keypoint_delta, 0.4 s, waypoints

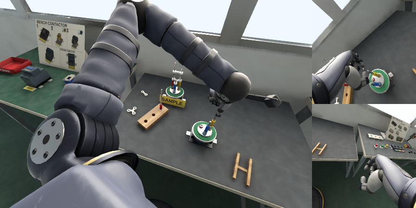R 495 365 -183, -17 97 19, 76 0 65, 11, tips 17 28 106, 18 66 108, 6 43 74, -10 40 66, -21 39 59. L 248 406 344, 1 100 0, -41 0 -91, 6, tips 17 -32 107, 18 -63 108, 7 -44 74, -10 -40 66, -21 -39 59. Base. Head 50 47. Camera 606, 0 73 68, 100 0 0

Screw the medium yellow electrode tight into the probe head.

R500500500504499503497499497t500500500i500500500m500500500r500500499l500500500 L499501497523499496475499504t500500500i500500500m500500500l501500500 B500500500
